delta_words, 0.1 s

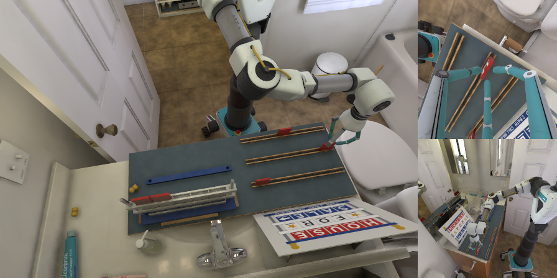R 477 843 429, 1 100 0, 16 0 -99, 28, tips 0 -21 200, 18 10 199, -17 10 200. Base. Camera 945, -4 88 47, 100 5 0

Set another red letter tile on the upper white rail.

R down 8 tipaway 0 close 1t500500500i500500500m500500500 B500500500
